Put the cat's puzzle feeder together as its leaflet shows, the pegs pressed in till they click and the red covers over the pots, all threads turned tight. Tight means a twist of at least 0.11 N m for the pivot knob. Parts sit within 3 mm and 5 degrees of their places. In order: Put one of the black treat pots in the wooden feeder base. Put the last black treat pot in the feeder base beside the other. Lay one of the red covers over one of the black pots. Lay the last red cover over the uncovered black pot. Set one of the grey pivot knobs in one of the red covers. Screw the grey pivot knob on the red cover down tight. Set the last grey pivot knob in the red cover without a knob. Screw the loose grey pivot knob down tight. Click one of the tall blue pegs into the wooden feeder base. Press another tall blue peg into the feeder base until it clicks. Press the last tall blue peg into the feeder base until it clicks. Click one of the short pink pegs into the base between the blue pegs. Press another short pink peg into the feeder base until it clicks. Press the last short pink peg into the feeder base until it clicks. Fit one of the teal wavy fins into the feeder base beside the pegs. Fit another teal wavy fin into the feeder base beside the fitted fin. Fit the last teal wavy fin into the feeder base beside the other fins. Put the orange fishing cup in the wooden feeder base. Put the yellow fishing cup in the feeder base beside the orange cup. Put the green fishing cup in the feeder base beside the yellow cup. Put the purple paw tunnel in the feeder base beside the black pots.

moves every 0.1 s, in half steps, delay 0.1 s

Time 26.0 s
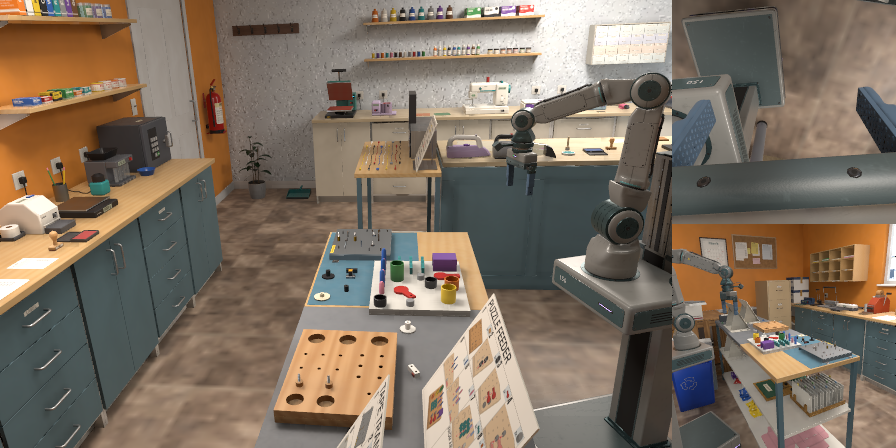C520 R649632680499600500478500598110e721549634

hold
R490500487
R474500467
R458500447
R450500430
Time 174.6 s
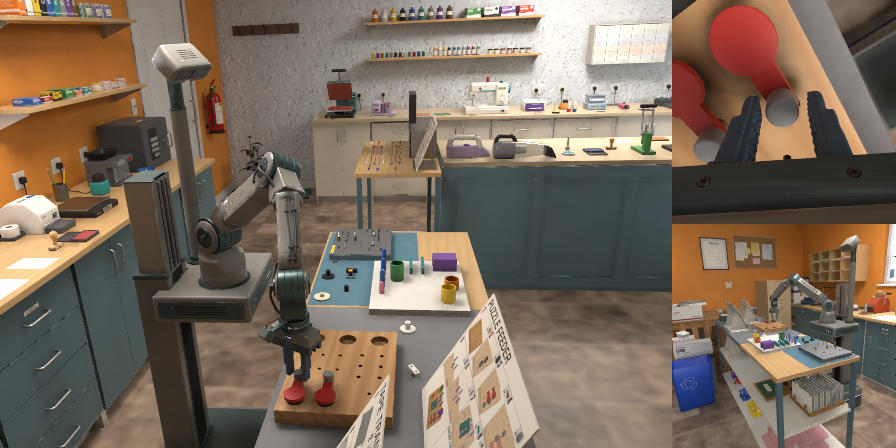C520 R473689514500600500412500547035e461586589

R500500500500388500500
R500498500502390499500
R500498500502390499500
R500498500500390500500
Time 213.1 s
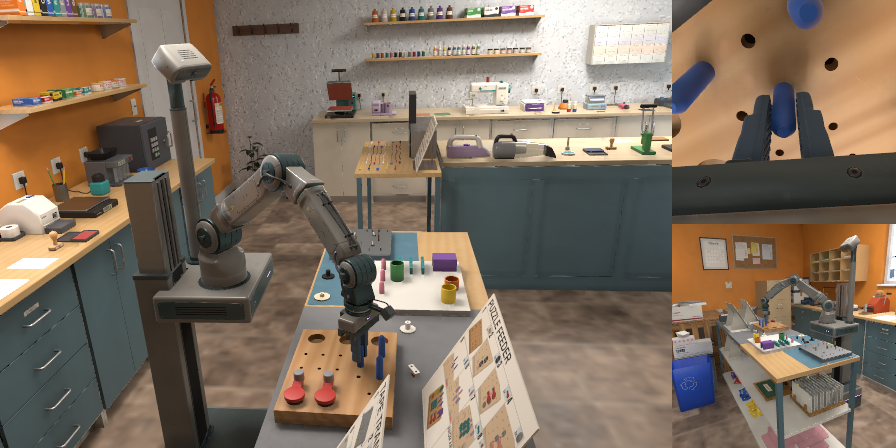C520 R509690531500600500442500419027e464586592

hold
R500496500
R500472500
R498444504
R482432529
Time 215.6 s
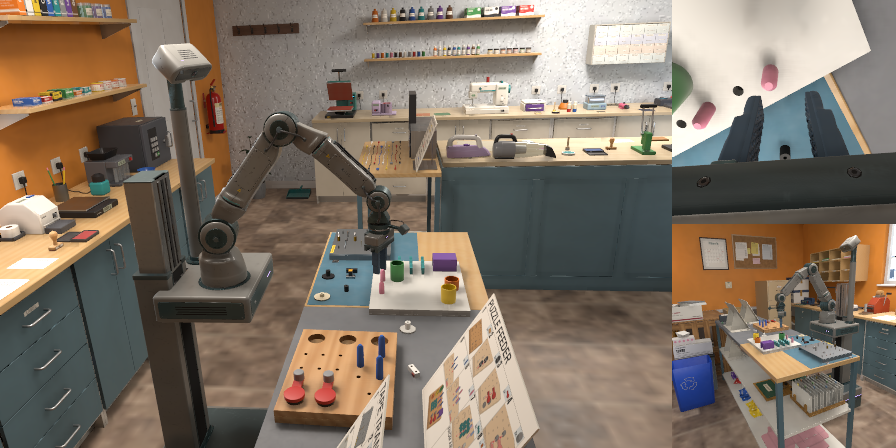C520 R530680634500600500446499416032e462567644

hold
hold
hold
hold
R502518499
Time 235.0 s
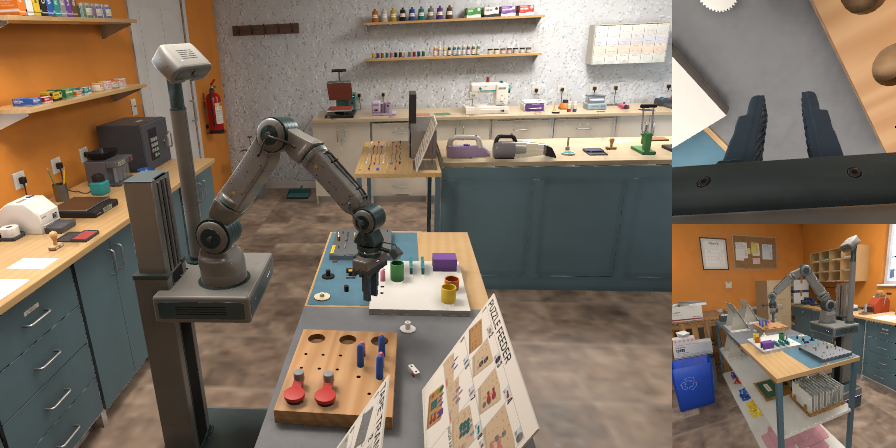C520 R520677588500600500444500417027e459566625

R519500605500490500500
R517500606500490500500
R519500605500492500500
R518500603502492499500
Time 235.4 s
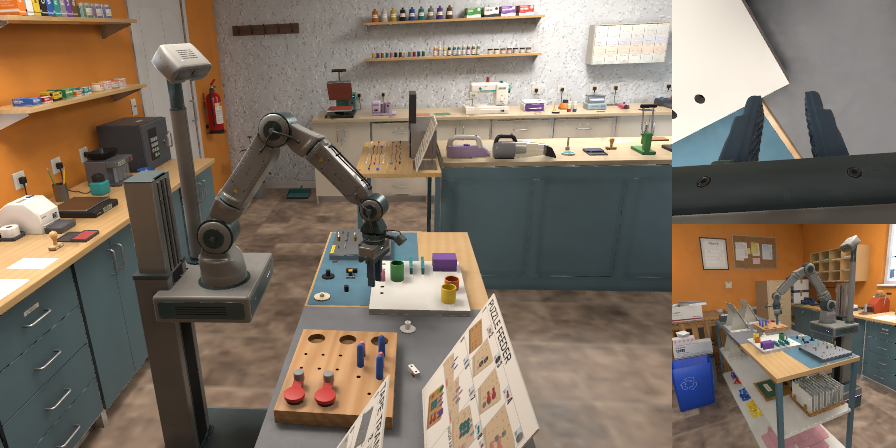C520 R525677611500600499450499414032e458565635

R518500603503490500500
R519500605501490502500
R519500605500492500500
R519504602500492500500
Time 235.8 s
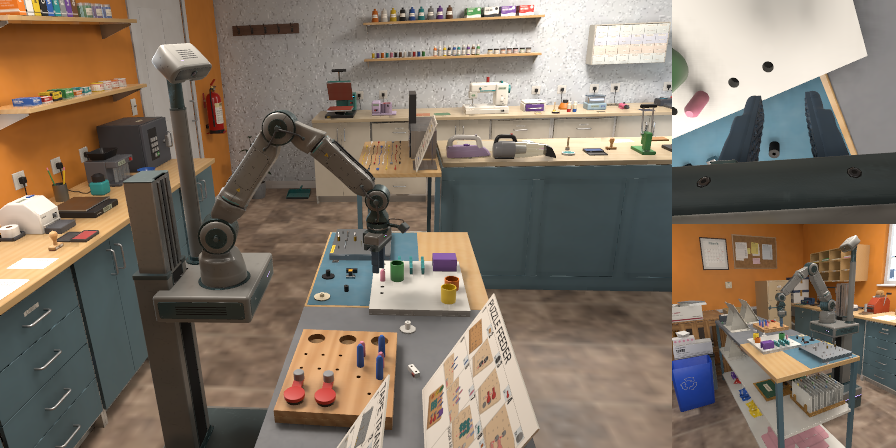C520 R529677634500600500456500410032e459565643

R517510596500492500500
R514520576500494500500
R508526549502496499500
R503518523
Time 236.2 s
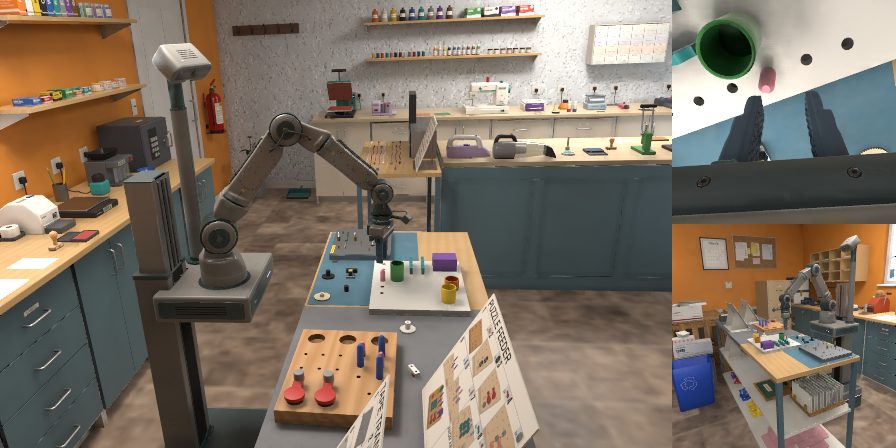C520 R533680654500600500461499408032e462568652

R502506506500498500500
hold
hold
R500518500
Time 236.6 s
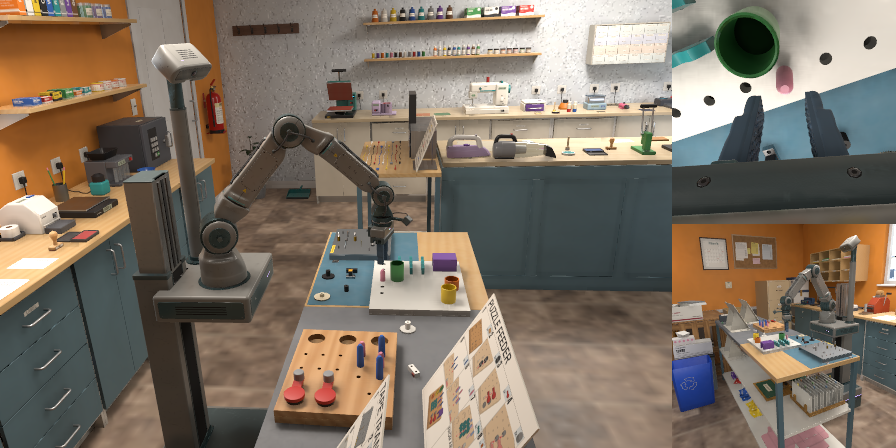C520 R534682657500600500462500407032e464569653

R500538500
R502546499
R500544497
R499540498
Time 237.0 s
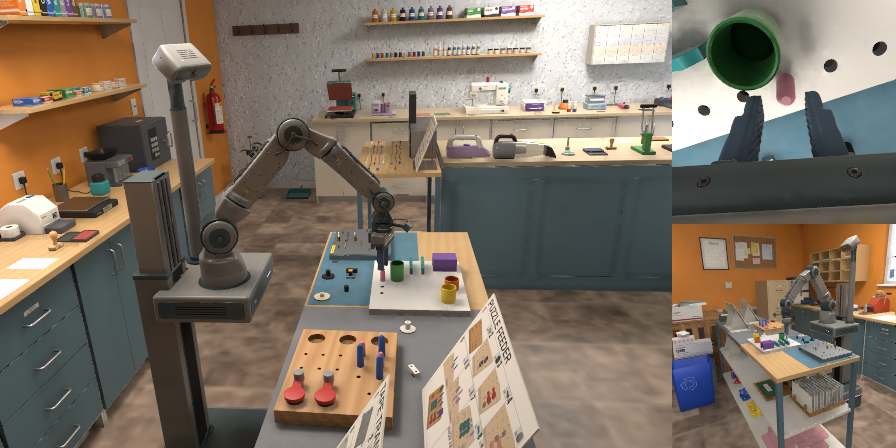C520 R534689657499600500462500408032e467572653

R500534500
R500520500
hold
hold
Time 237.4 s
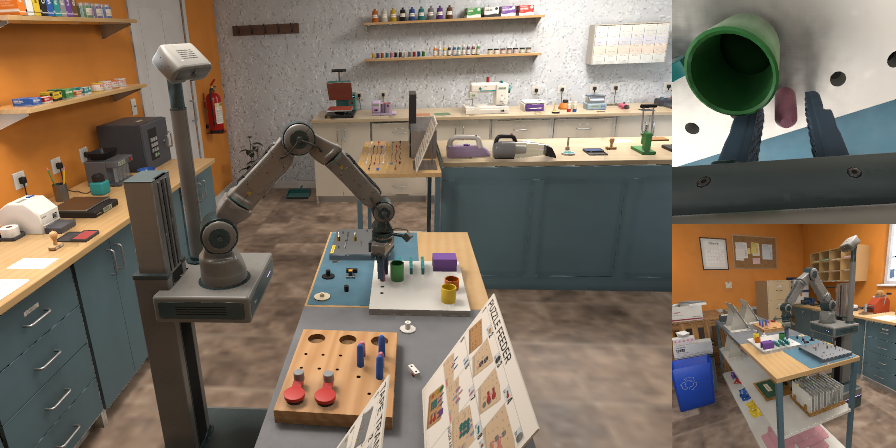C520 R534696657500600500462500408032e470575654

R500500500502500499478
hold
hold
hold
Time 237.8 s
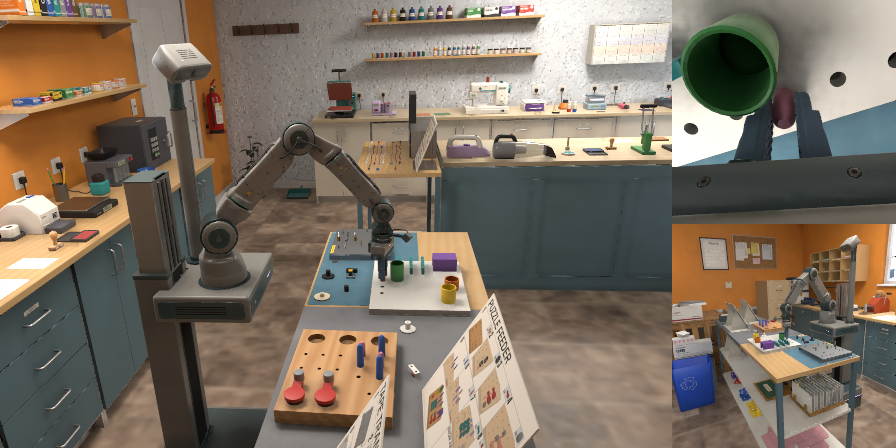C520 R534696657500600500462500408016e470575653

hold
hold
R500470500
R500438497
R498414491
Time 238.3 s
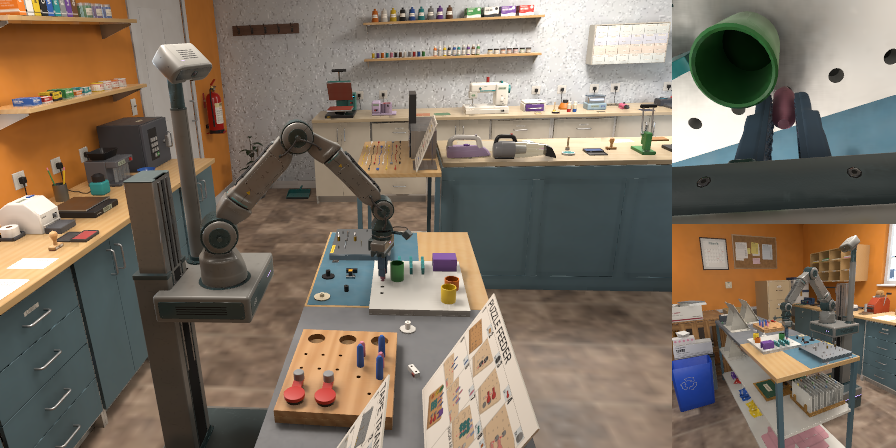C520 R534689657500600500462501408016e467572653

R497406480498502501500
R493418452498504501500
R486440424500506500500
R483468404500506500500
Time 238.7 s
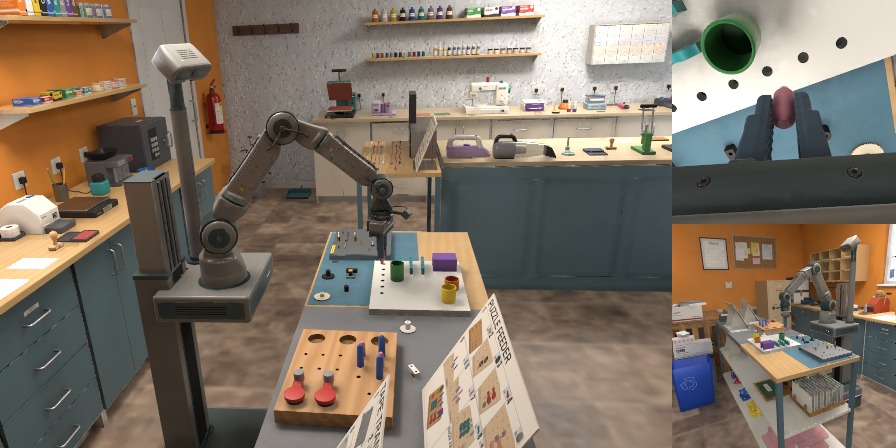C520 R532672647501600500460500408016e458564648

R481488395501506502500
R481498392501506502500
R481498392498506501500
R481498392497506500500
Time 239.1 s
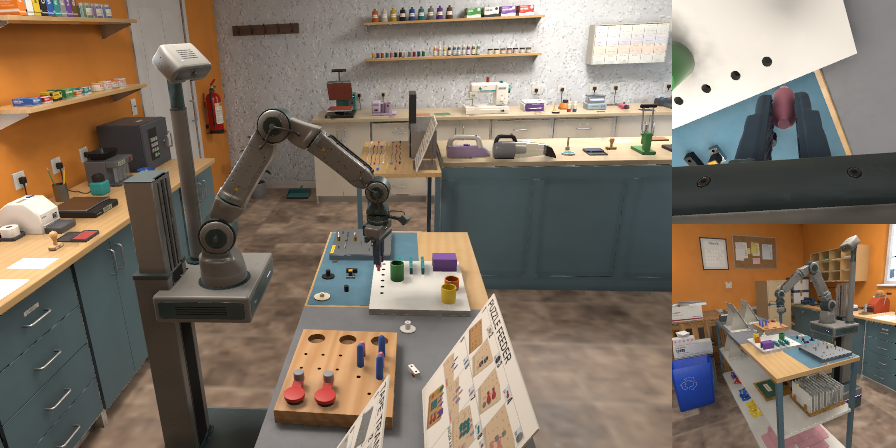C520 R527670624500600500456500410016e455563639

R481500392500508500500
R481502392500508500500
R481500392500506500500
R483500394500506500500
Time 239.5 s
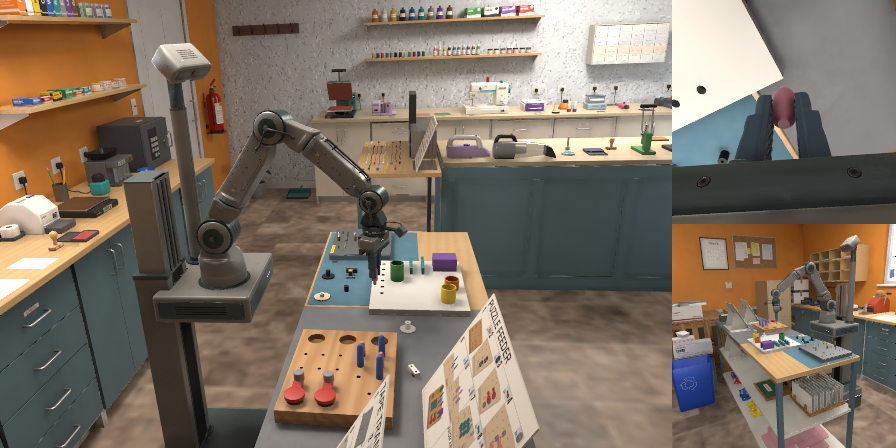C520 R523670600500600500451500413016e455563630

R483500391500506500500
R483500391498506501500e511514463
R481500392498508501500e513516462
R483500394499508498500e511518456
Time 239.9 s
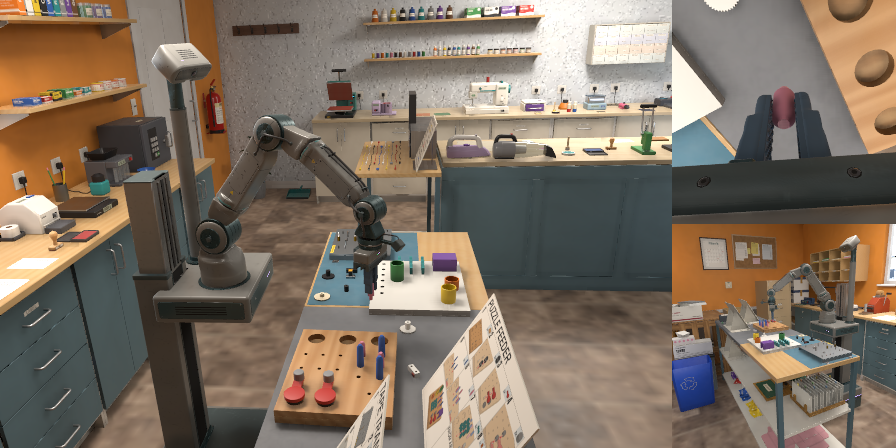C520 R519670577499600500447500415016e457566621

R481500392499506498500
R481500392500506500500
R481500392500506500500
R481500392500506500500
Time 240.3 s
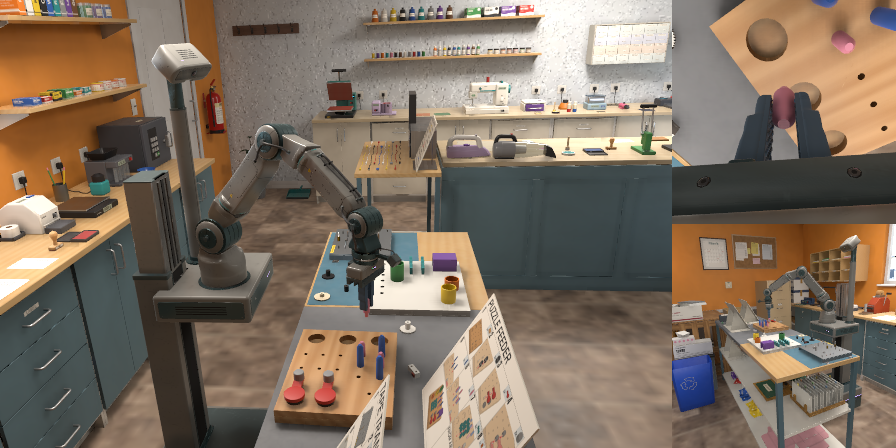C520 R514670553500600500443500418016e459571609

R481500392500508500500
R483506394499508498500
R482516397499506498500
R485540410500506500500
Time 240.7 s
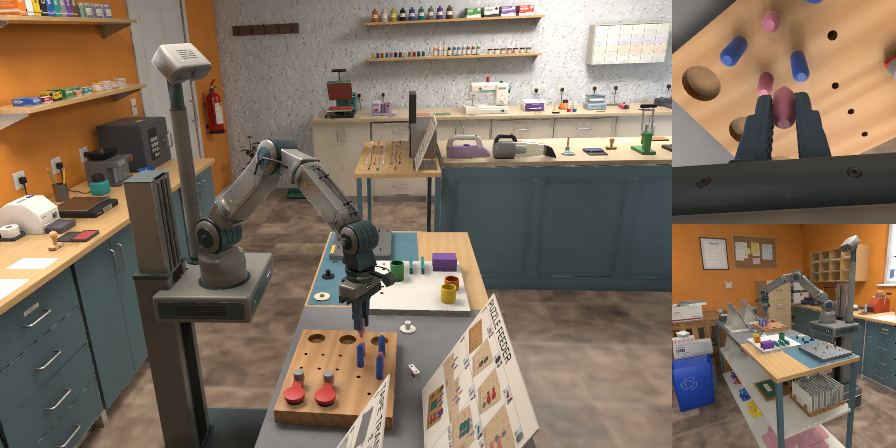C520 R510671533500600500439500421016e460578599

R488562430
R495568461497502500500
R499558486
R499534498
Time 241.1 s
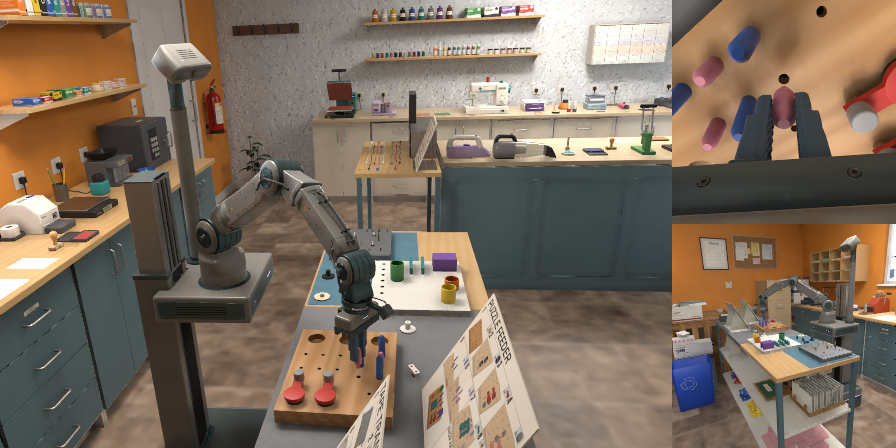C520 R508684520500600500437500422016e463589588

R500512500500500500500
hold
hold
hold
R500502500
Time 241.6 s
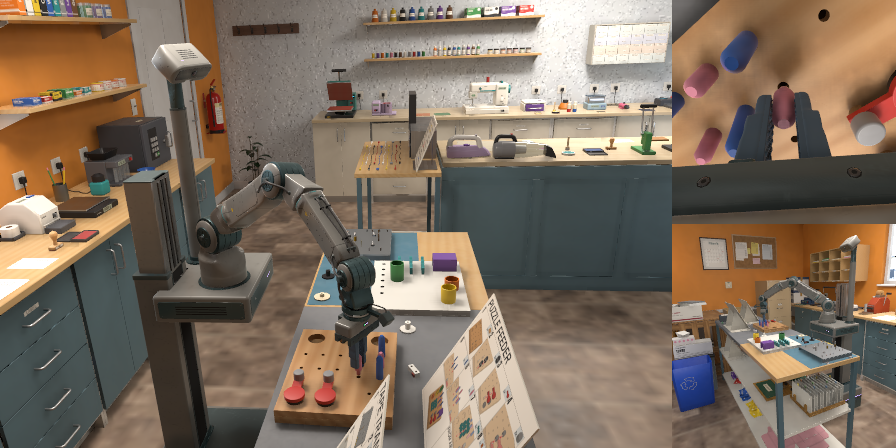C520 R508687520500600500437500422016e464591587

R501506502
R501510502
R501512502
R500512500
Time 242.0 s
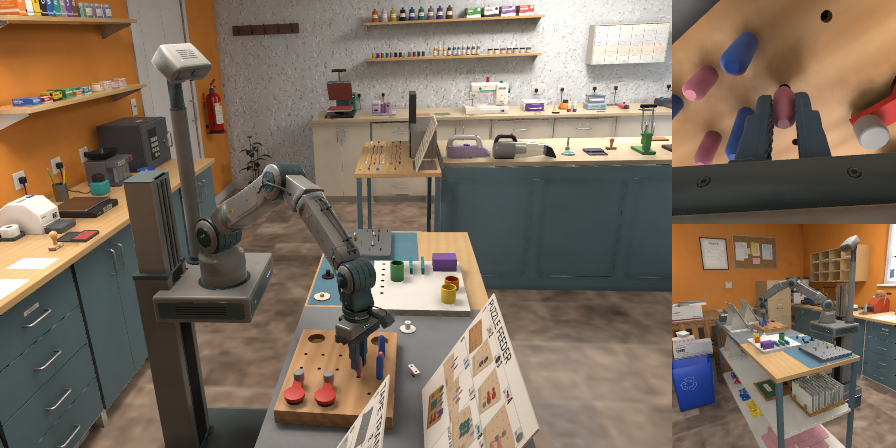C520 R508688520500600500437500422016e464591587

R500512500
R500512500
R500514500
R500516500
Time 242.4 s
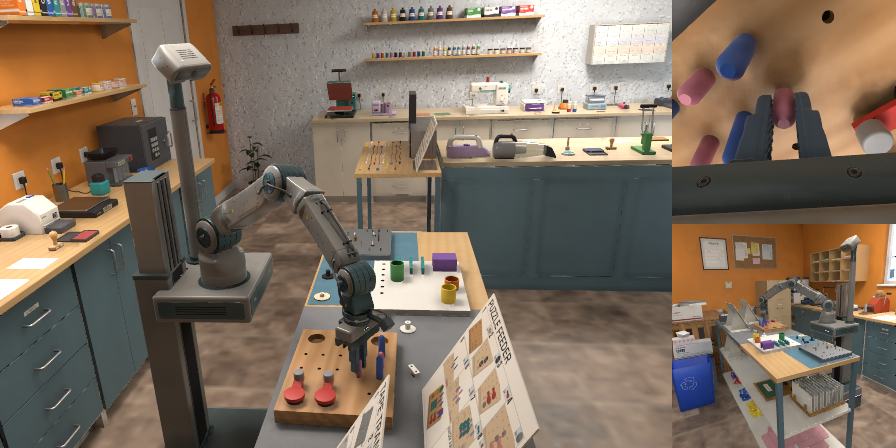C520 R508691520500600500437500422016e465592586

R500514500
R500518500
R500522500
R500526500
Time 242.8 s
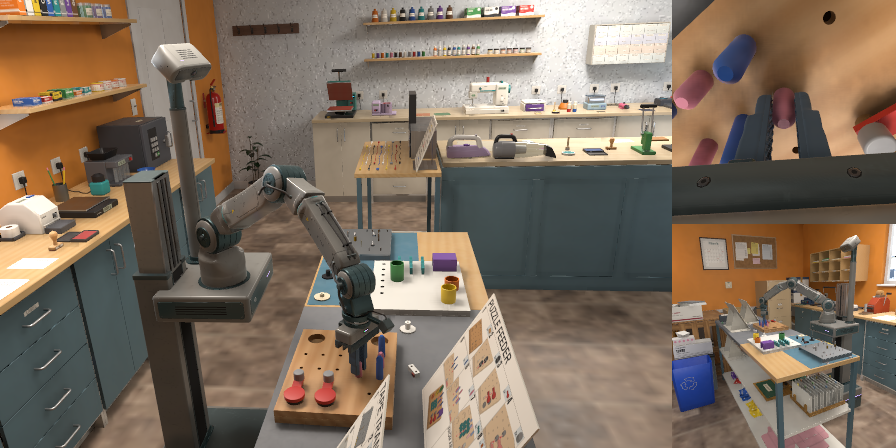C520 R508692520500600499437500422016e465593586

R500522500
hold
R502502499
hold
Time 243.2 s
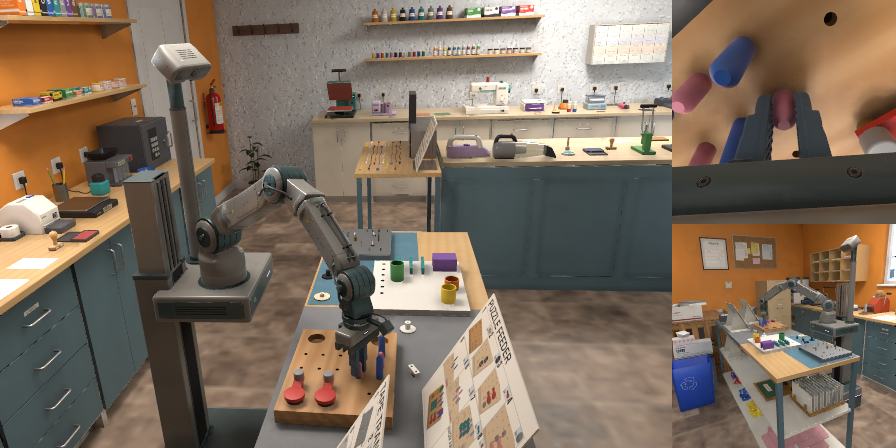C520 R508693520500600500437500422016e465593586

hold
hold
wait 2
R501500502500500500511
hold
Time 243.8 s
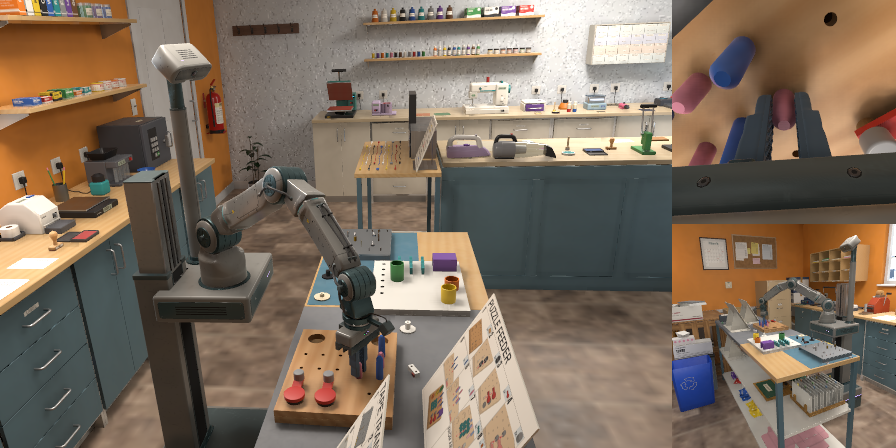C520 R508693520500600500437500422016e465593586

hold
hold
R500490500
R500464500
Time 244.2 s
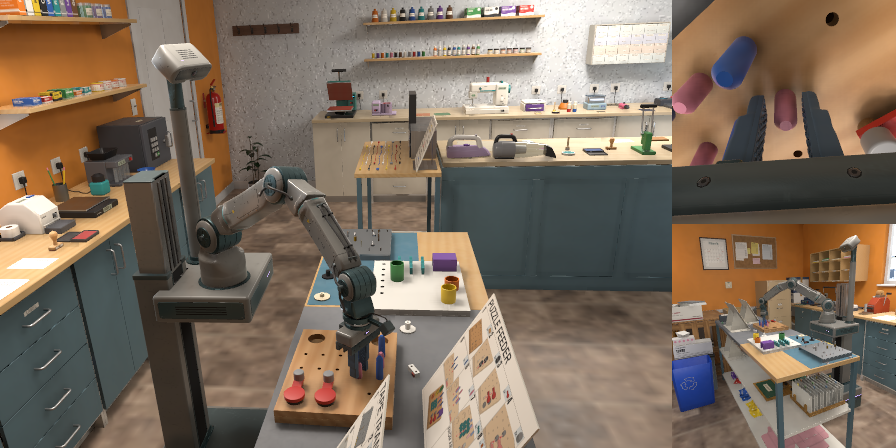C520 R508693520500600500437500422027e465593586

R505440509500502500500
R522432534500506500500
R540442560500512500500
R554466578500516500500
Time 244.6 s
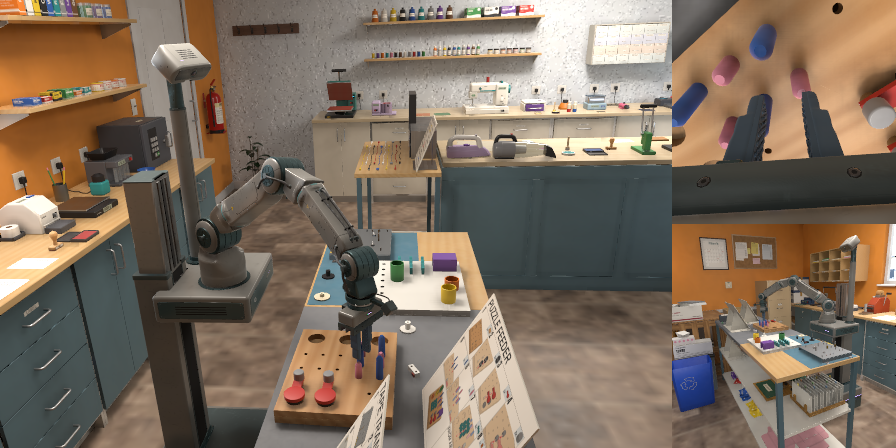C520 R513679527500600500433500426027e464586593

R560486585500518500500
R562496591500518500500
R560498593500518500500
R556500593500518500500
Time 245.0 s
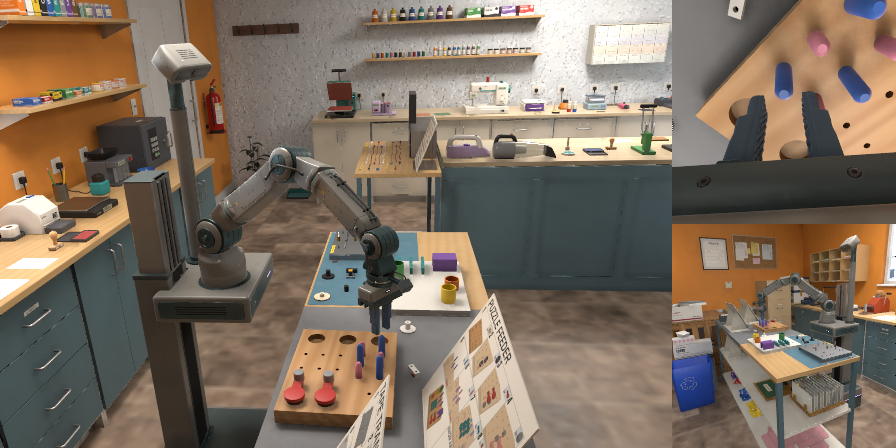C520 R526677546500600500424500435027e470583604

R553502596500518500500
R550500598500518500500
R545500602500520500500
R541500603500520500500
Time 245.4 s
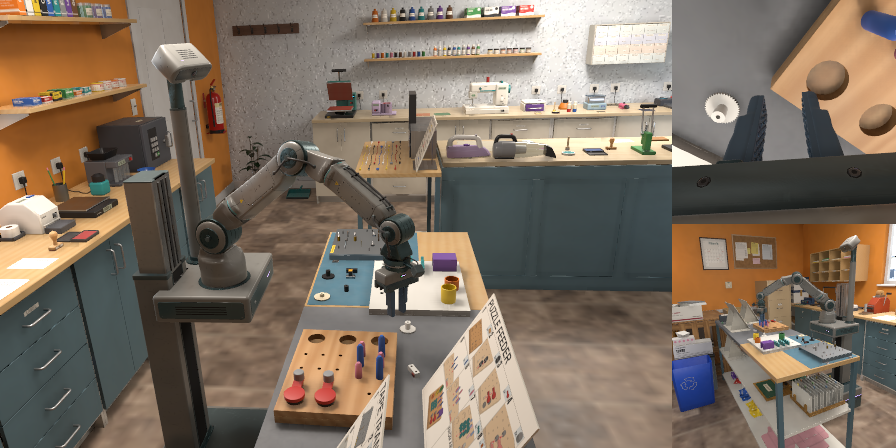C520 R537677565500600500416500445027e473582613

R538500603500518500500
R535500602502518499500
R532500605502518499500
R530500606500518500500
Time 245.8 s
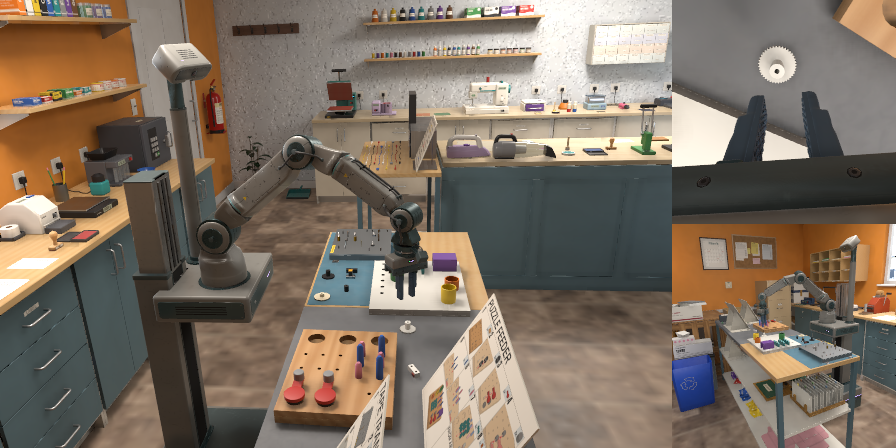C520 R546677590500600500408500460027e476581629

R529500607500518500500
R527500606500520500500
R526500604500520500497
R527500606500518500500
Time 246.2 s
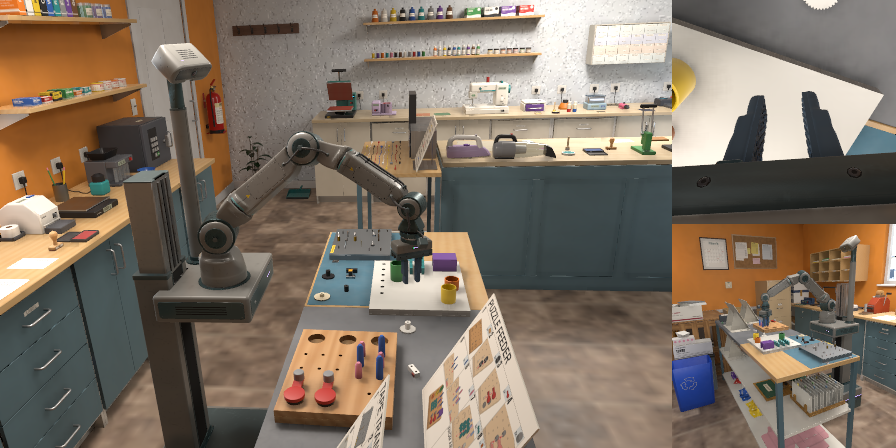C520 R552677611500600500404500472025e477581639

R529500607500518500500
R527500606500518500500
R529498605500518500500
R527500606502520499500e509526557
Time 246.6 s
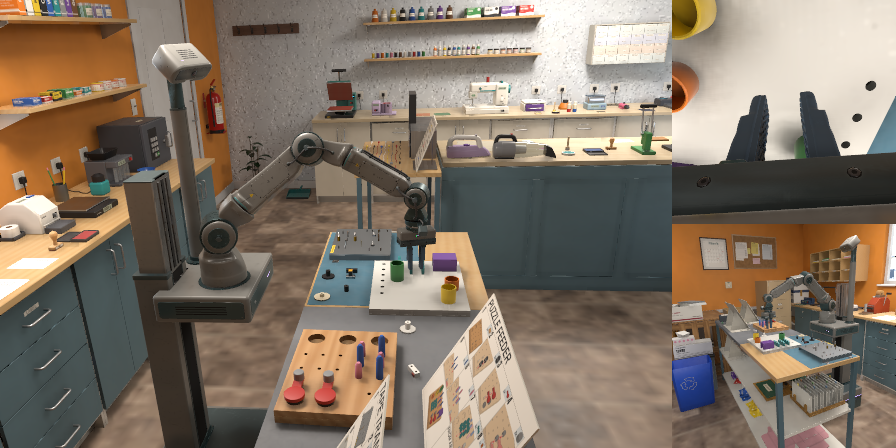C520 R559677637500600500401500487024e479585653

R529500607502520499500
R527500606500518500500
R529500605500518500500
R528506603500518500500
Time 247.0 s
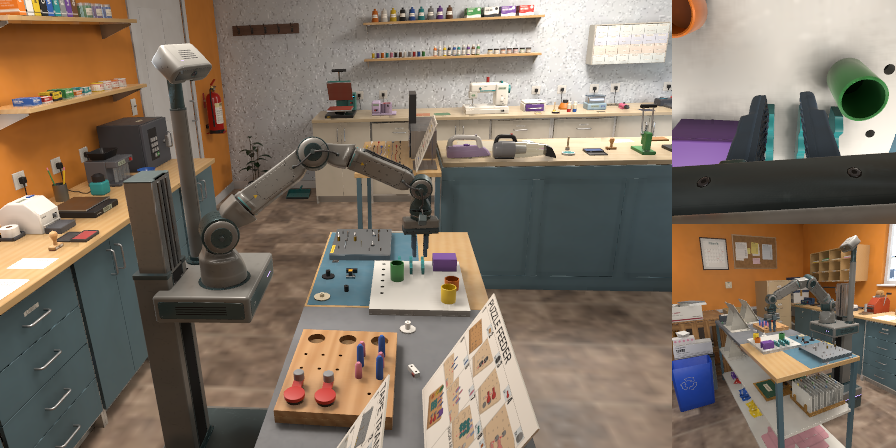C520 R565677657500600500400500500024e481590662

R526512594500516500500
R519522569502512499500
R511526543502508499500
R505516519
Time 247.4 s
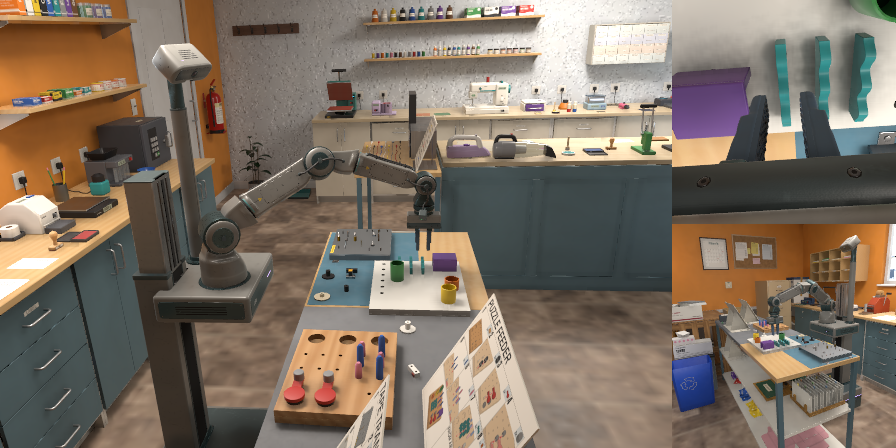C520 R570681675499600500401499511024e484600670

hold
hold
hold
hold
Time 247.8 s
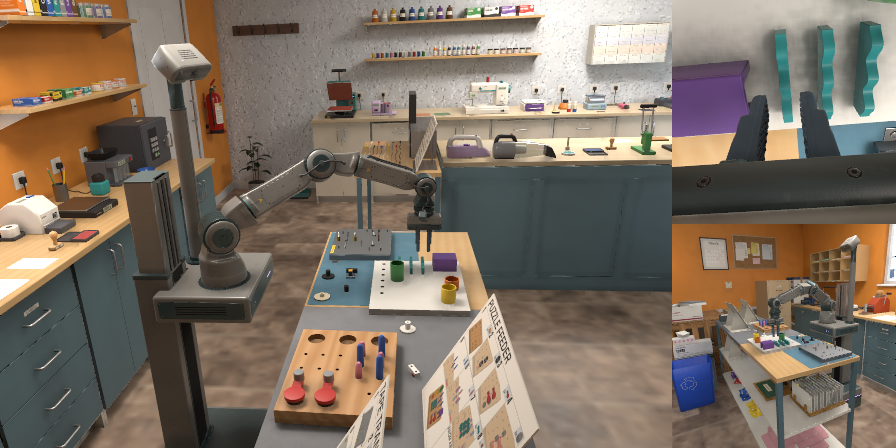C520 R570682677500600500401500512024e485602671

R500520500
R497540500
R497550500
R498548501
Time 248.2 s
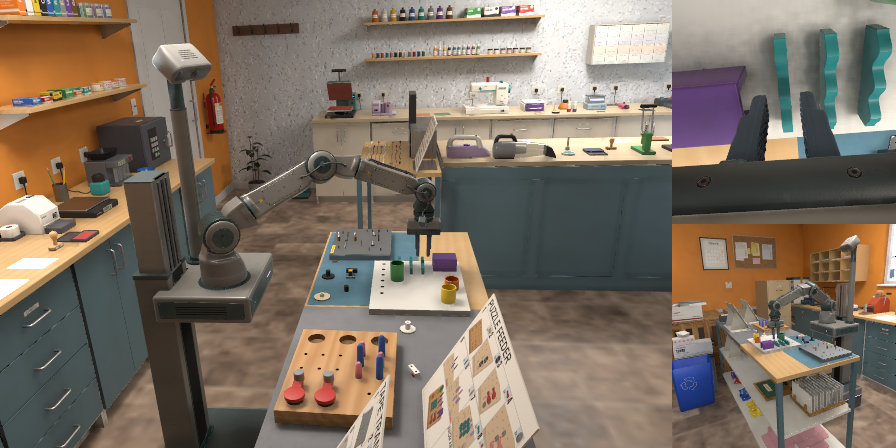C520 R570689677500600500401500512024e486604672

R500544500
R500538500
R500522500
R500508500
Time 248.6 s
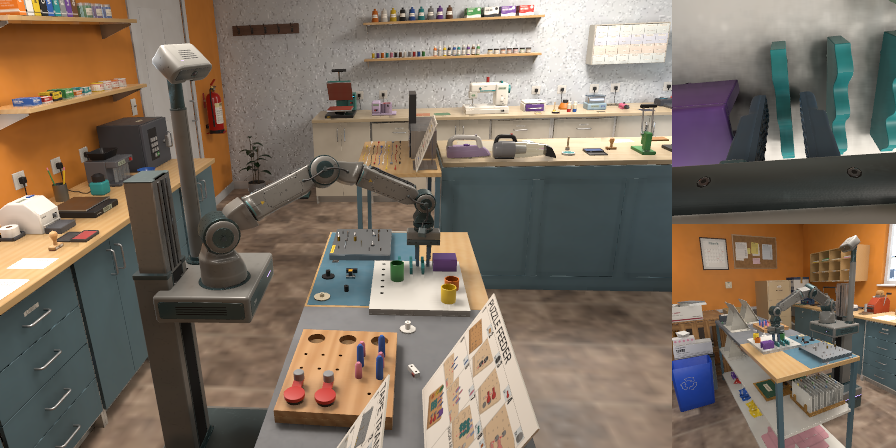C520 R570697677500600500401500512024e487608672

hold
R499500498499500498482
hold
R500498500500500500500
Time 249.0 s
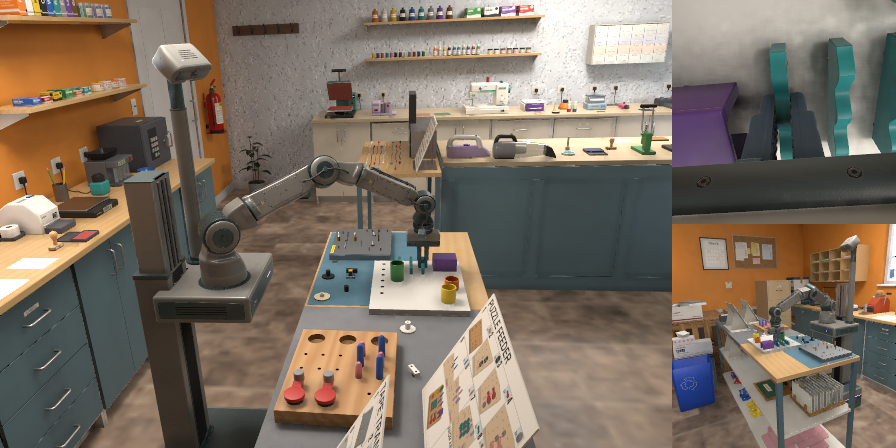C520 R570697677500600500401500512009e487607672

hold
hold
hold
R500472500
R499440498
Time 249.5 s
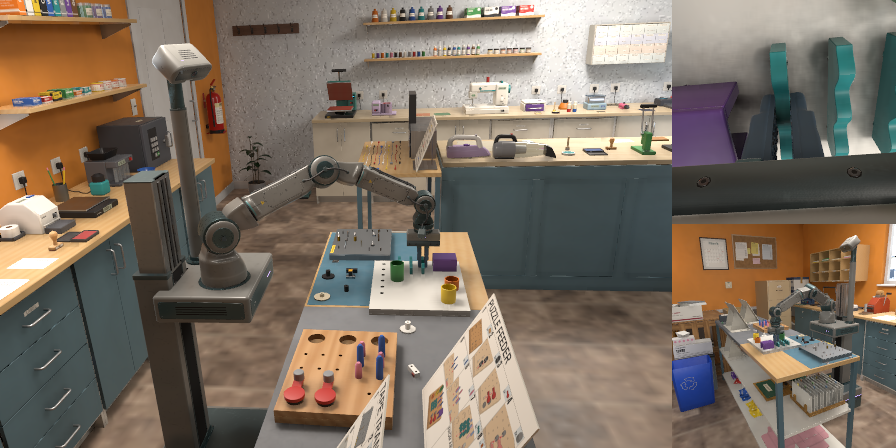C520 R570696677500600500401500512009e487606672

R496414495
R492406486
R481416459
R467436432
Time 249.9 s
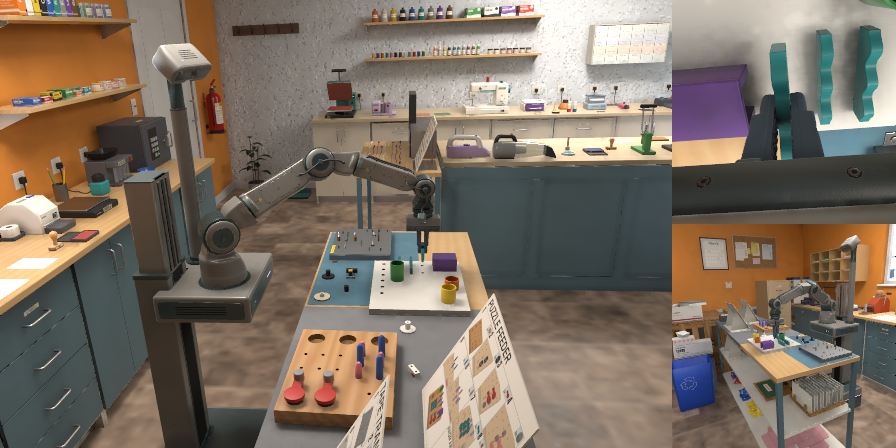C520 R569678675501600500401501511009e482596670

R456464415
R453486408
R451496406
R452498403
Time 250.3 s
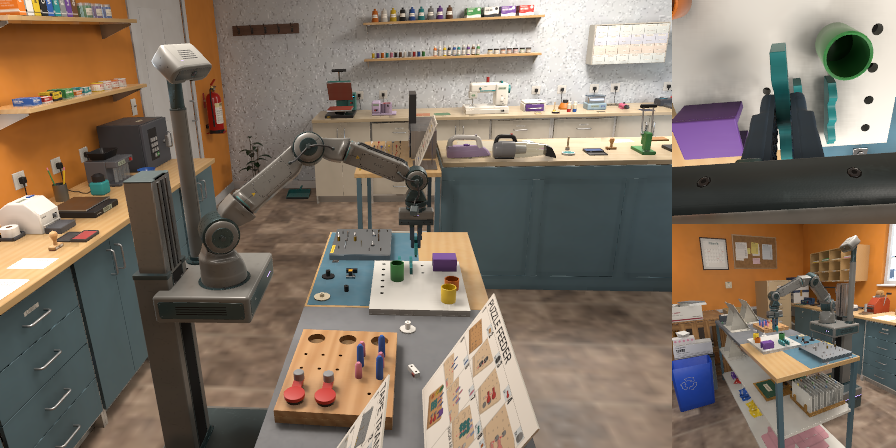C520 R559671656501600500401500512009e475582662

R452500403
R453500405e481468469
R451500406
R451500406
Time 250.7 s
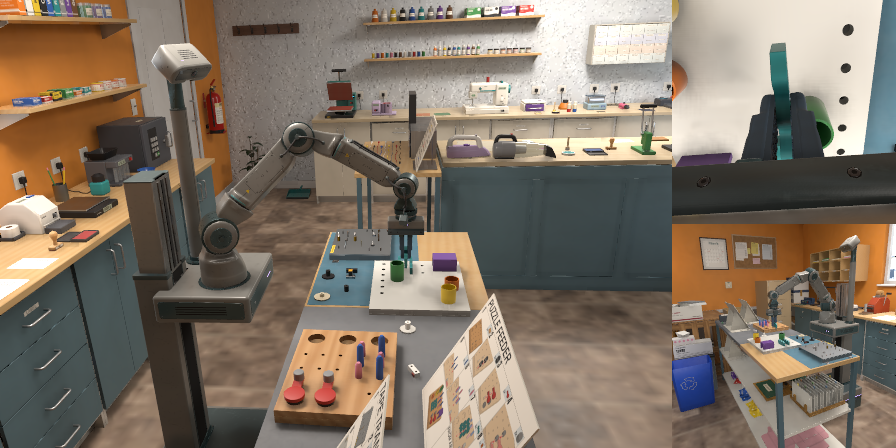C520 R549671638501600500401501512009e471577657

R452500403501502502500
R453498405
R453498405
R453500405
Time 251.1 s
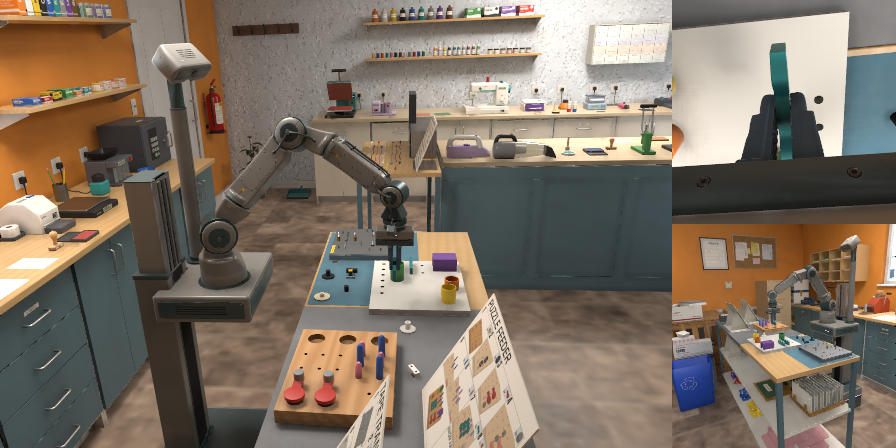C520 R537671614500600501401500513009e466570646

R453500405
R451500406
R451498406
R453500405
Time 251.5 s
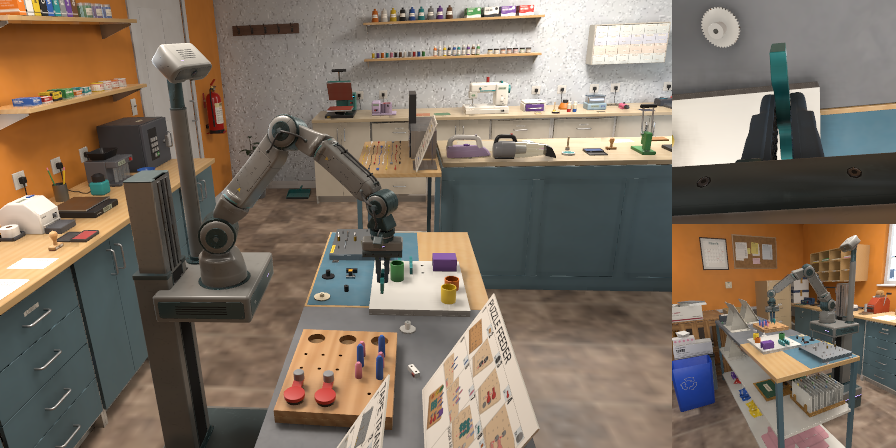C520 R528671596500600500401500513009e464568638

R453500405
R452500403500502500500
R452500403
R453500405
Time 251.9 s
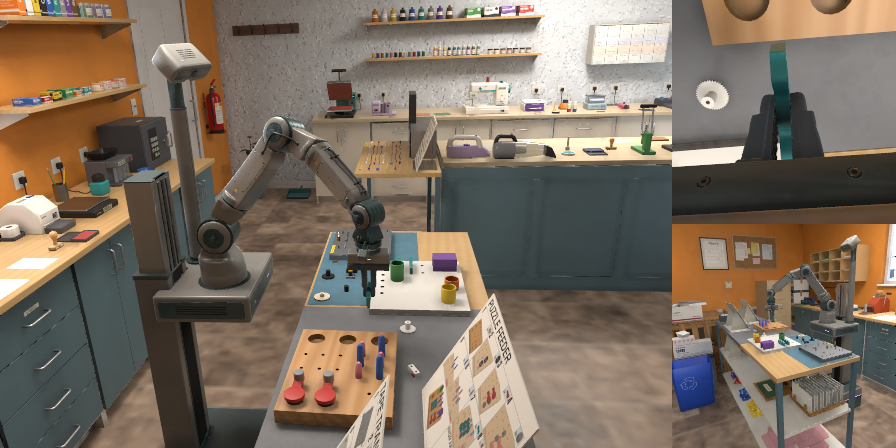C520 R517671575500600500401500513009e462568628

R453500405
R453500405
R453506405
R455516408498502501500
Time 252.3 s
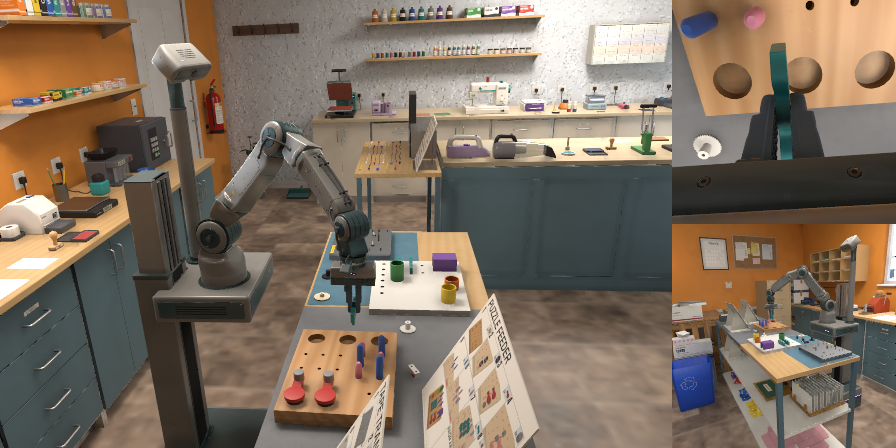C520 R505671552500600500401500513009e461571614

R462542423
R471564441
R484566467
R493556488
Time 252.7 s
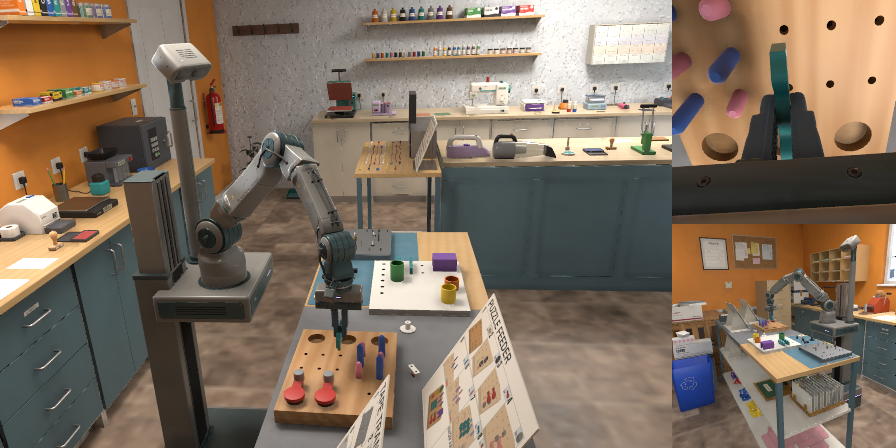C520 R497680537499600500401499514009e463576605

R499532498
R500510500
R500500500
hold
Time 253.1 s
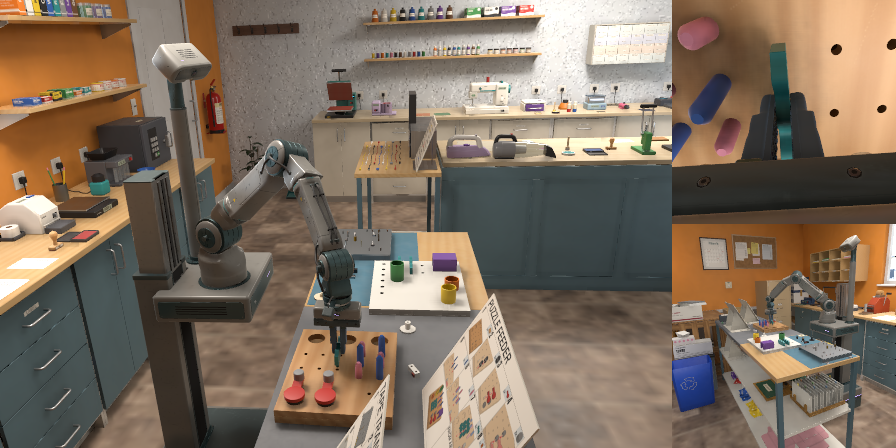C520 R496688536499600500401500514009e465580602

R500500500502500499500
R500502500
R500506497
R500508497
